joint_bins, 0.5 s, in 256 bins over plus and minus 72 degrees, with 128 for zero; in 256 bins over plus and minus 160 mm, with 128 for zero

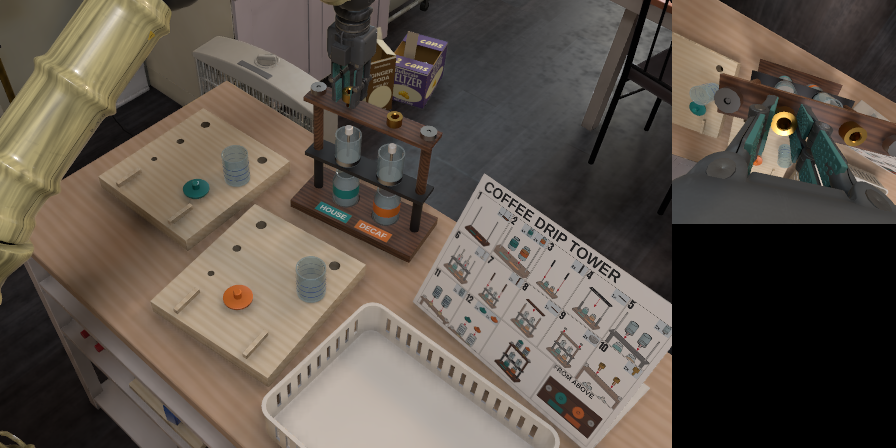R joints 129 16 -6 71 -6 -57 -2, 890 -470 1189, 0 0 -100, -20 -98 0, 28. Torso joints 815. Base. Camera -210 -840 2089, 63 22 -75, 35 -94 2

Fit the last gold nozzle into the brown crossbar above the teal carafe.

127 128 128 128 128 130 128 43 128 128 128 128
